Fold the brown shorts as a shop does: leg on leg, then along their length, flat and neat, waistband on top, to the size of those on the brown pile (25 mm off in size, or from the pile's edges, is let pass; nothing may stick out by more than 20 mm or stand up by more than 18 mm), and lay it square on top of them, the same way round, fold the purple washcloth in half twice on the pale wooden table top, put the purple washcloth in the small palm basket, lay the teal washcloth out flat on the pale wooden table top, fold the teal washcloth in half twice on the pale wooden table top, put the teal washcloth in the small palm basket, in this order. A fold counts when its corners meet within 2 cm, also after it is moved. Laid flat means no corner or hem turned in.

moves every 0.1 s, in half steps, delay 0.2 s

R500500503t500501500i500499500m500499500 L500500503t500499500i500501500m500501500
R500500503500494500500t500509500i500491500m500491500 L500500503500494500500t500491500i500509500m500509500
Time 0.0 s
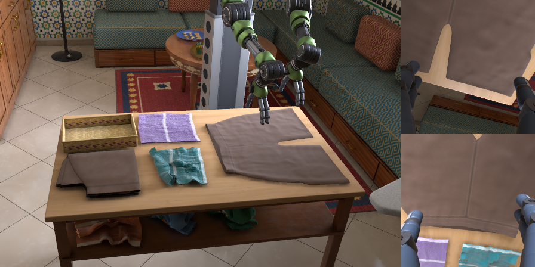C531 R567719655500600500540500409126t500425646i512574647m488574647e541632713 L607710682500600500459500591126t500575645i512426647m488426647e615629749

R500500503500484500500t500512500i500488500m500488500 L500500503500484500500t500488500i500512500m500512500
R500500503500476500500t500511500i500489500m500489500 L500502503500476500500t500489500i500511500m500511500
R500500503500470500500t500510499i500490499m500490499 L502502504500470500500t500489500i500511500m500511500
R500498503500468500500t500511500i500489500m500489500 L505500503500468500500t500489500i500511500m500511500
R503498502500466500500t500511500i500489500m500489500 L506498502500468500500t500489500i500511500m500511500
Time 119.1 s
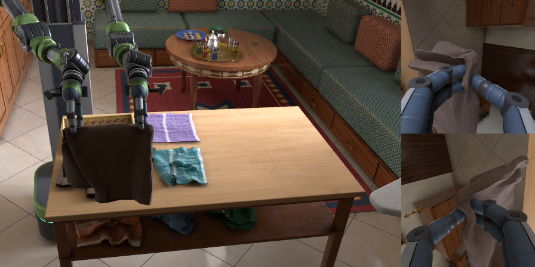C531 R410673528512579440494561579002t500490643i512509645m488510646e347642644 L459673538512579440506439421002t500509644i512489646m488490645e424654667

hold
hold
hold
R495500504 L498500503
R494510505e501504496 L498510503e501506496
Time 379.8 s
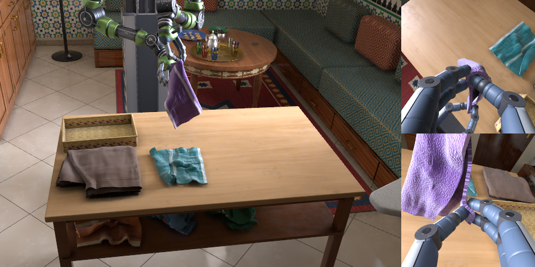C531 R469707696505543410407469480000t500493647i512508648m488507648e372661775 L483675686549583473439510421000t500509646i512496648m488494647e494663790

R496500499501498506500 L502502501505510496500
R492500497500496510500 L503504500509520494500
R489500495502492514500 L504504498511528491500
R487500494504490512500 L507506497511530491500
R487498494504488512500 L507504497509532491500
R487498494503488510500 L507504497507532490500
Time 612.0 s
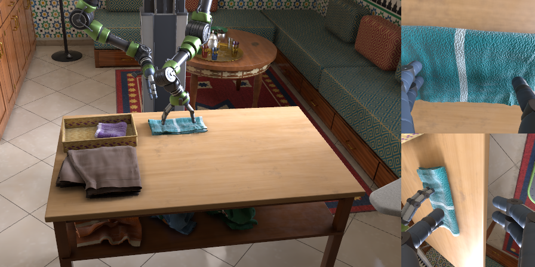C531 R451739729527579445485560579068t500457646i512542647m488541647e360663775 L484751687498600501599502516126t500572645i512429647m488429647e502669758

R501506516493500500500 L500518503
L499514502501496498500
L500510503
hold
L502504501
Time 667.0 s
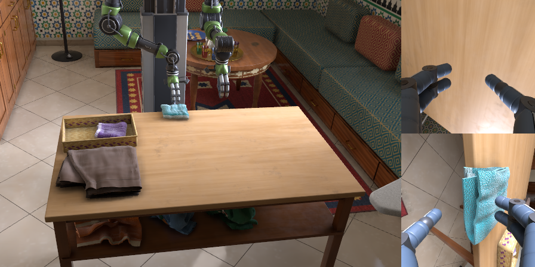C531 R477755741514564424512423437075t500453645i512545647m488545647e395668774 L534725709509587451484550585047t500533646i512469647m488468647e517669806

R500504497
hold
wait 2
R502502497
R503502492503500500500
R505500489
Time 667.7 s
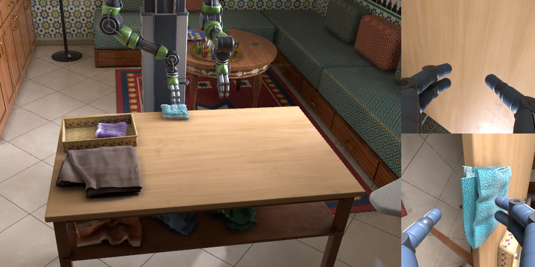C531 R477756739514564424512423437075t500453645i512545647m488545647e395668774 L534725709509587451484550585047t500533646i512469647m488468647e517669806

R506500487504500501500
R508500486
R508498486503500502500
R508498486
R508496486504500501500
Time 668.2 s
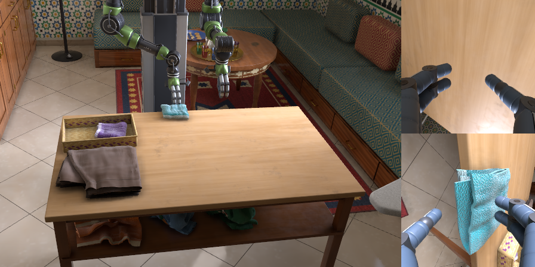C531 R478756736514566426512425435075t500453645i512545647m488545647e396668775 L534725709509587451484550585047t500533646i512469647m488468647e517669806

R506494487
R506490487503500500500
R507488490503500500500
R507484490504500501500
R506484492
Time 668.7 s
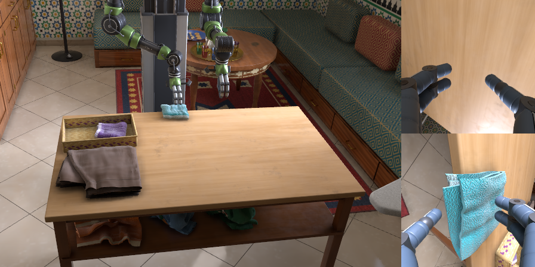C531 R480755733514568428513427433075t500453645i512545647m488545647e398668776 L534725709509587451484550585047t500533646i512469647m488468647e517669806

R503482492503500502500
R502482497
R501482498503500500500
R500484497503502500500
R499486494504502501500
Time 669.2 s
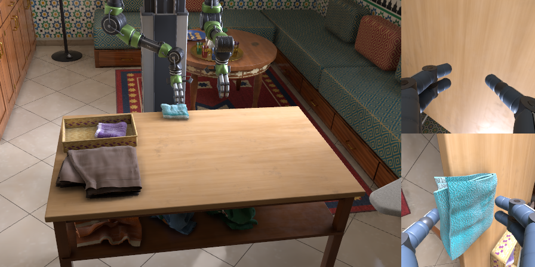C531 R481750731513570430514429431075t500453645i512545647m488545647e398668776 L534725709509587451484550585047t500533646i512469647m488468647e517669806

R500486493
R501488491504500501500
R501490491
R501492491
R501494491502500501500
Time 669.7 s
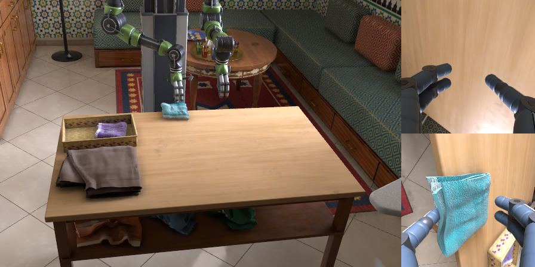C531 R481746730513572432513431429075t500453645i512545647m488545647e398668777 L534725709509587451484550585047t500533646i512469647m488468647e517669806

R501494491503500502500
hold
hold
hold
hold
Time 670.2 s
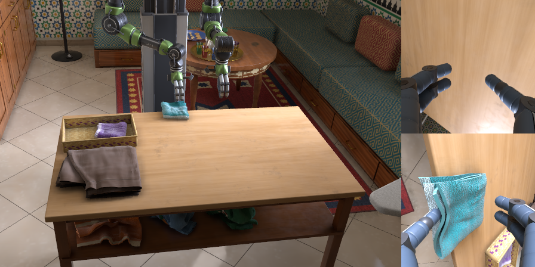C531 R481745728512574434514433427075t500453645i512545647m488545647e399668777 L534725709509587451484550585047t500533646i512469647m488468647e517669806

R500504503501500498500t500504500i500496500m500496500
R499506504t500505500i500495500m500495500
R499508504503500500500t500505500m500495500
R499508504504500501500t500505500i500495500m500495500
R499508504506500502500t500505500i500495500m500495500
R499508504508500503500t500505500i500495500m500495500
R499508504509500501500t500505500i500495500m500495500
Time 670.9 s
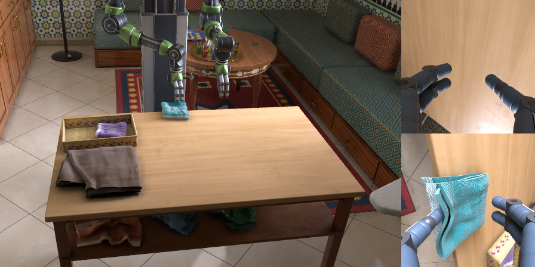C531 R481746728512575435514434426065t500458645i512541647m488540647e399668777 L534725709509587451484550585047t500533646i512469647m488468647e517669806

R499508504509500501500t500505500i500495500m500495500
R498508503510500502500t500505500i500495500m500495500
R498508503510500502500t500505500i500495500m500495500
R499508502513500502500t500505500i500494500m500495500
R500508503513500502500t500505500i500494500m500495500
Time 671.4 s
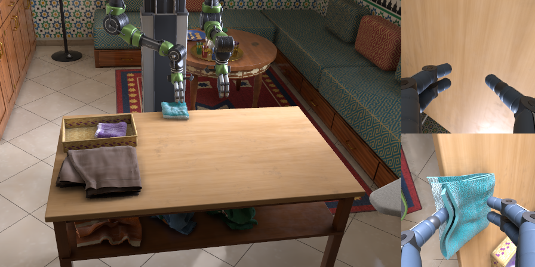C531 R481747729511579440515439422051t500466646i512534647m488533647e400669777 L534725709509587451484550585047t500533646i512469647m488468647e517669806

R500508503513500502500t500505500i500494500m500495500
R499506504513500502500t500505500i500494500m500495500
R498506503513500502500t500505500i500494500m500495500
R499506504513500502500t500505500i500494500m500495500
R499508504513500502500t500505500i500494500m500495500
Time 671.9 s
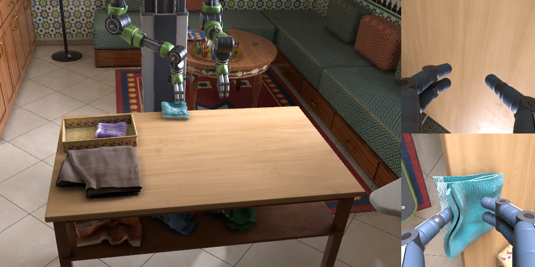C531 R481749730510585448516447417038t500472646i512526647m488527647e403669777 L534725709509587451484550585047t500533646i512469647m488468647e517669806

R499508504513500502500t500505500i500494500m500495500
R499506504513500502500t500505500i500494500m500495500
R498506506512500504500t500505500i500494500m500495500
R498506506512500504500t500505500i500494500m500495500
R498506506510500502500t500505500i500494500m500495500
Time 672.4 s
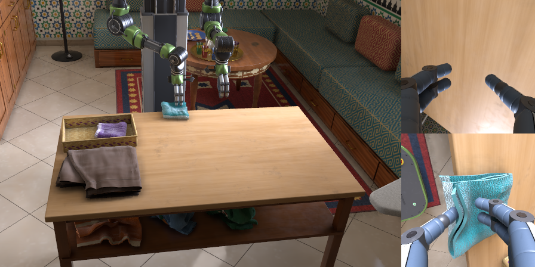C531 R481750731508590458516457411022t500480646i512517647m488520647e406669776 L534725709509587451484550585047t500533646i512469647m488468647e517669806

R499504504509500501500t500505500i500494500m500495500
R498504506509500501500t500505500i500494500m500495500
R498504506509500501500t500505500i500494499m500495500
R498506506t500505500i500493499m500495500
R499504504504500501500t500506500i500493499m500494500
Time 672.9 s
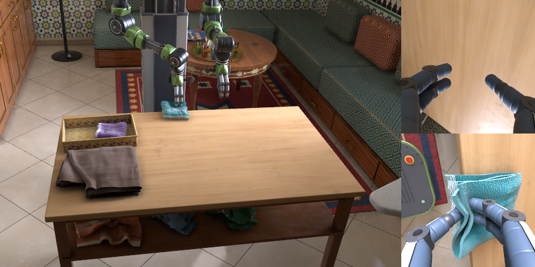C531 R481751732506593465517464408008t500486646i512510647m488513647e408669775 L534725709509587451484550585047t500533646i512469647m488468647e517669806

Rt500507499i500493499m500494499
R499502502t500502499i500492499m500493499
Ri500496498m500492499
Rm500492499
Rt500506498i500494498m500496499
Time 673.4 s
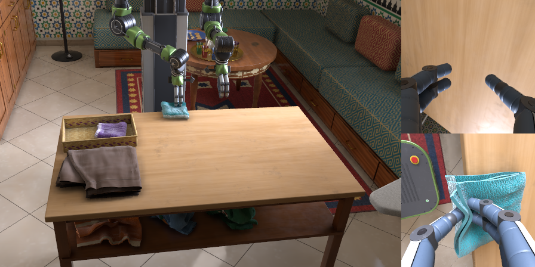C531 R481751732506595469518469407003t500488647i512507649m488509648e409669775 L534725709509587451484550585047t500533646i512469647m488468647e517669806

Rt500509497i500491497m500495497
Rt500510497
Rt500510496
Rm500494497
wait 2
R500500500497500500500
R499498502496500499500
R499496502491500499500
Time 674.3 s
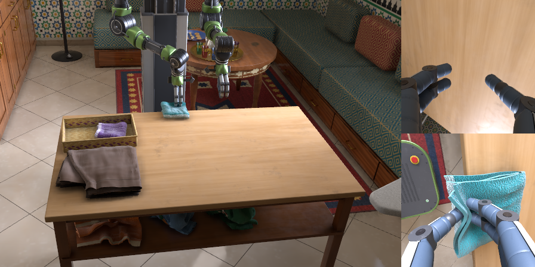C531 R481751732506595469517468407002t500487647i512506649m488508648e409669775 L534725709509587451484550585047t500533646i512469647m488468647e517669806

R498496503490500498500
R499496504485500497500
R500496503481500496500
R500496503478500497500
R500496503476500496500
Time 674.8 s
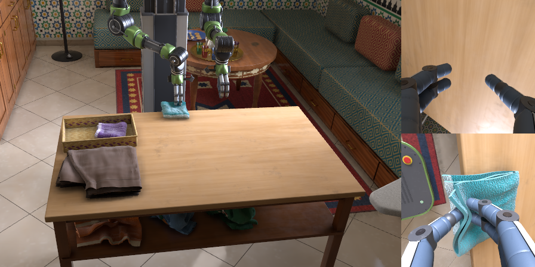C531 R481750732507592461517461410002t500488647i512506649m488508648e406669776 L534725709509587451484550585047t500533646i512469647m488468647e517669806

R502496501475500494500
R500496500473500493500
R501498498472500495500
R504498498472498495500
R504500498473498496500
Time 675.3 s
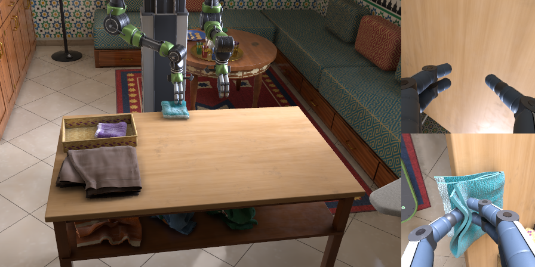C531 R481748732510582444515443419002t500488647i512506649m488508648e401669777 L534725709509587451484550585047t500533646i512469647m488468647e517669806

R504502498475500494500
R503506495476500496500
R502508497478500497500
R502510497481500496500
R503512500483500496500
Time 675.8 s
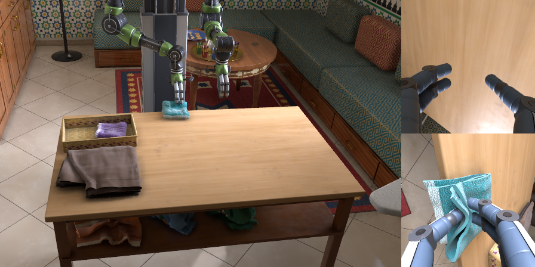C531 R482748731513569429513428432002t500488646i512507649m488508648e398668777 L534725709509587451484550585047t500533646i512469647m488468647e517669806

R502512501488500496500
R500512503
R498510503
R498508506
R498506506
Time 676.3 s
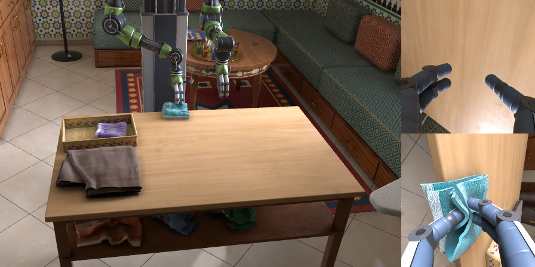C531 R482750730514562423511421439002t500489646i512507649m488508648e398668775 L534725709509587451484550585047t500533646i512469647m488468647e517669806

R497506508
hold
R497504505
hold
hold
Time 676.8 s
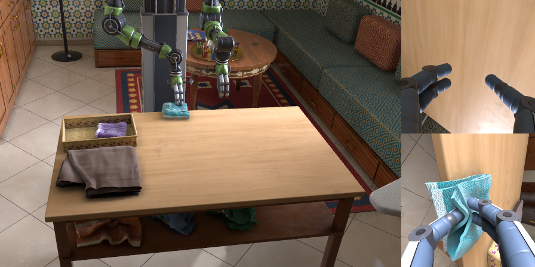C531 R482751731514562423511421439002t500489646i512507649m488508648e398668775 L534725709509587451484550585047t500533646i512469647m488468647e517669806

hold
R499500504t500507497m500494497
R499498504t500497500i500503499m500504500
R498498506t500479501i500523500m500523501
R497498508t500469500i500532499m500528500
R498496510t500469499i500529499m500531499
R498496513i500524497m500521498
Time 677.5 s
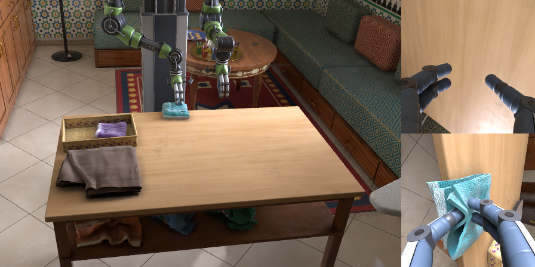C531 R482750732514562423511421439011t500484647i512511649m488513648e398668775 L534725709509587451484550585047t500533646i512469647m488468647e517669806

R498496513
R497496515i500508499
R496496517
R497496518i500501500
R497496518
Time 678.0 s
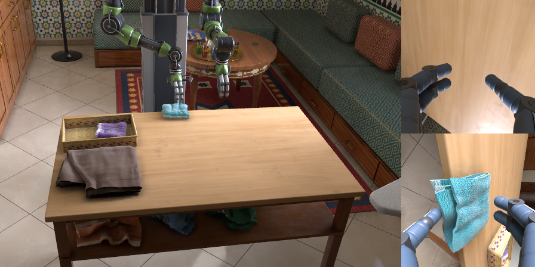C531 R481749735514562423511421439074t500453646i512545647m488544647e396668775 L534725709509587451484550585047t500533646i512469647m488468647e517669806

R497496518
R496496519
R496498519
R497500515
hold
